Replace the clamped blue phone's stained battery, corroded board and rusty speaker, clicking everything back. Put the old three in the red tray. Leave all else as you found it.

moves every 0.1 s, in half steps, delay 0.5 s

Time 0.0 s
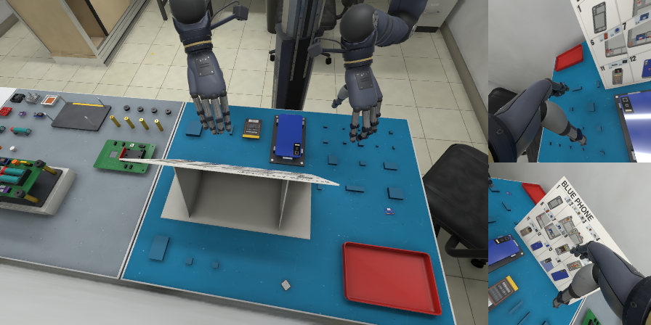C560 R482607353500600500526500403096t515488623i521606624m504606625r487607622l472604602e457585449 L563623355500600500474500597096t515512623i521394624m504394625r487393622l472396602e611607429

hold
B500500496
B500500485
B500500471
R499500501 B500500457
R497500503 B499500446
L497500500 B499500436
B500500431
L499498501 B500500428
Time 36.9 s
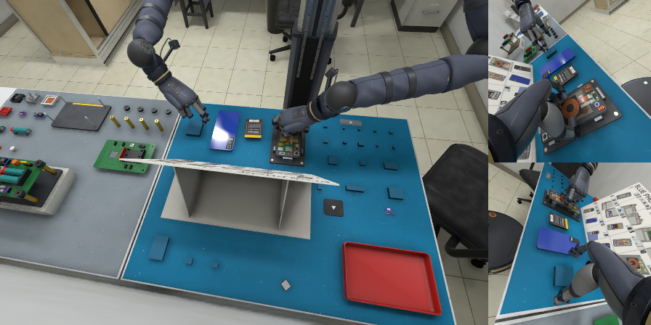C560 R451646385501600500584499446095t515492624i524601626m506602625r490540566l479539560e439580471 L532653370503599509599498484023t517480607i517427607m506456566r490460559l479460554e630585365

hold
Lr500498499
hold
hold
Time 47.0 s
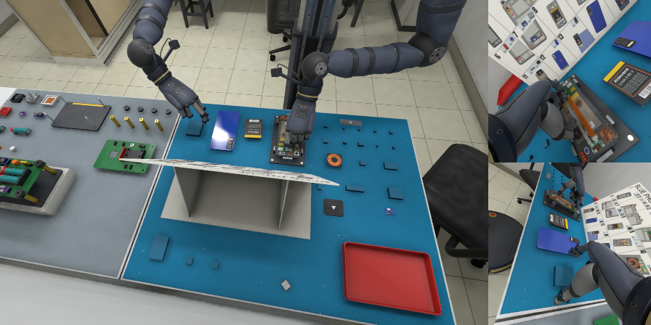C560 R451646385501600500584499446095t515492624i524601626m506602625r490540566l479539560e439580471 L532655365501600505534495594027t516483606i516424607m506456574r490460566l479461560e620606401

Li500505499
Li501507499
hold
Li501508499
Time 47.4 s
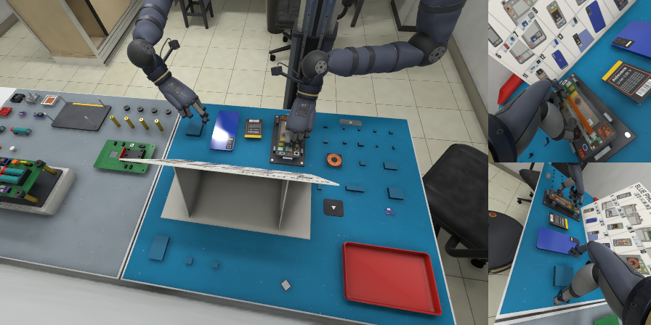C560 R451646385501600500584499446095t515492624i524601626m506602625r490540566l479539560e439580471 L532655366501600505534495594029t516483606i516420608m506456574r490460566l479461560e620606402

L501500504i501508498
Li501509498
Li501509498
Li501510498
hold
Li502510497
L500500508
L500498508i502510496
hold
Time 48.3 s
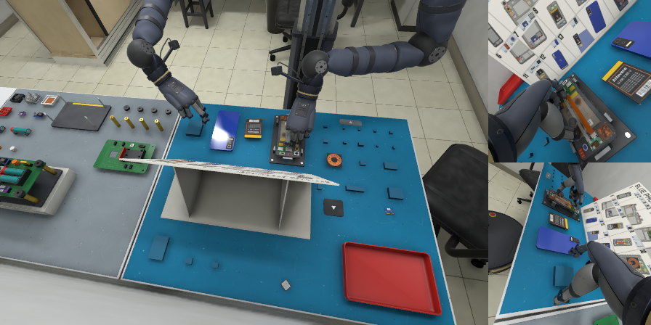C560 R451646385501600500584499446095t515492624i524601626m506602625r490540566l479539560e439581471 L532655366501600505534495594029t516483606i516421608m506456574r490460566l479461560e621606402

Li502511496
L501500510
hold
L501498510501502499500t501496500i501505499
L501488510501508499500t501488500i500502500
L498480510501516501500i500501500
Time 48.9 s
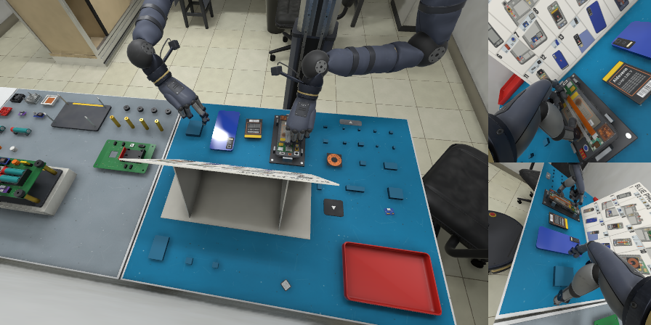C560 R451646385501600500584499446095t515492624i524601626m506602625r490540566l479539560e439580471 L532654366501600505533495594028t516483606i516423608m506456574r490460566l479461560e620606402

L500482508501526501500i500500499
L501490501501532501500i500501500
L500494497503536503500t499503499i501508498m500500499r500500499l500499499e529482461
L500496497503536503500t499507500i500503500m500500501r499500500l500499500
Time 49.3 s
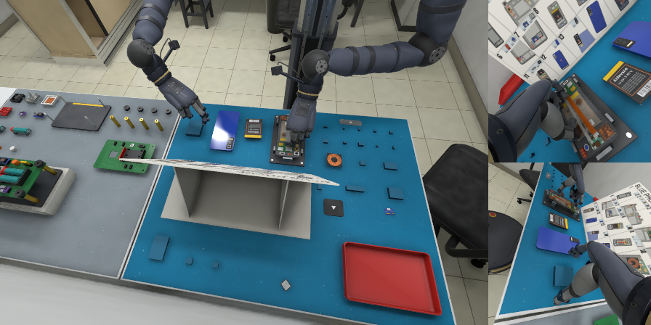C560 R451646385501600500584499446095t515492624i524601626m506602625r490540566l479539560e439580471 L533654366502600505533495594027t516482606i516423608m506456574r490460566l479461560e620606402

L500494497503536503500t500502500i501509500
L500494500503536503500t501499500i500504501m500500501
L499494501503536503500t501497500
L499496501503536503500t501497500i501504500l500501500
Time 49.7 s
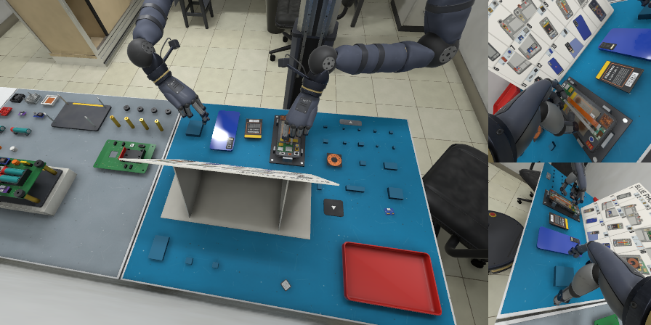C560 R451646385501600500584499446095t515492624i524601626m506602625r490540566l479539560e439580471 L532651368502600506552494585015t517471606i516424607m506456574r490460566l479461560e624604398

L500496500503534503500
L500496500503534503500t500498500
L499496501503536503500t500499499i500503499m500500499
L499496501503536503500t501489496i502512495m500500497r500499498l501499498
